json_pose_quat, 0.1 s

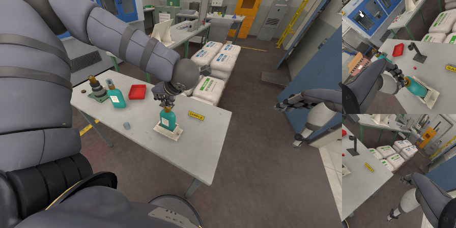R 414 -177 1157, 4 9 -100, 98 17 5, 96, tips 15 -12 123, 21 106 124, 4 106 125, -13 107 122, -28 104 102. L 445 192 1067, 3 4 -100, -55 -83 -6, 5, tips 20 -38 123, 25 -59 126, 6 -55 125, -10 -43 56, -22 -42 51. Camera 121 32 1398, 62 27 -74, 40 -92 0
{"right": {"position": [0.414, -0.177, 1.157], "rotation": [0.015, -0.643, -0.765, -0.046], "gripper": 0.096, "thumb": [0.015, -0.012, 0.123], "index": [0.021, 0.106, 0.124], "middle": [0.004, 0.106, 0.125], "ring": [-0.013, 0.107, 0.122], "little": [-0.028, 0.104, 0.102]}, "left": {"position": [0.445, 0.192, 1.067], "rotation": [0.026, -0.957, 0.288, -0.010], "gripper": 0.005, "thumb": [0.020, -0.038, 0.123], "index": [0.025, -0.059, 0.126], "middle": [0.006, -0.055, 0.125], "ring": [-0.010, -0.043, 0.056], "little": [-0.022, -0.042, 0.051]}}

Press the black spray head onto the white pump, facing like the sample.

{"right": {"position": [0.416, -0.177, 1.156], "rotation": [0.016, -0.643, -0.764, -0.045]}, "left": {"position": [0.447, 0.191, 1.067], "rotation": [0.026, -0.957, 0.289, -0.010], "gripper": 0.000, "thumb": [0.018, -0.055, 0.117], "index": [0.022, -0.048, 0.122], "middle": [0.006, -0.046, 0.121], "ring": [-0.010, -0.044, 0.055], "little": [-0.021, -0.042, 0.051]}}
